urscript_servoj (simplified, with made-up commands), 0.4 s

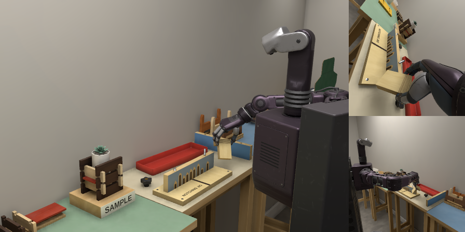R joints 95 63 -99 110 102 -37 -37, 502 -145 117, 31 7 -95, 27 95 16, 45, tips 12 10 105, 21 67 105, 6 68 105, -9 35 47, -18 35 43. Torso joints 627. Base. Camera -636 802 641, 81 -51 -28, -53 -85 1
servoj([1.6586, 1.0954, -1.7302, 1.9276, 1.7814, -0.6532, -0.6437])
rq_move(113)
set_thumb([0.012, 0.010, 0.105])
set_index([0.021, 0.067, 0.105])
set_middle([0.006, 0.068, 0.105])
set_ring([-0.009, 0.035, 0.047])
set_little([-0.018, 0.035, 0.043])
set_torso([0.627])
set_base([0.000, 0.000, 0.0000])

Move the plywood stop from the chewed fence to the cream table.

servoj([1.6322, 1.0776, -1.7389, 1.7708, 1.8890, -0.7443, -0.5163])
rq_move(160)
set_thumb([0.014, 0.029, 0.101])
set_index([0.020, 0.057, 0.104])
set_middle([0.005, 0.058, 0.103])
set_ring([-0.008, 0.035, 0.048])
set_base([0.000, 0.000, -0.0006])
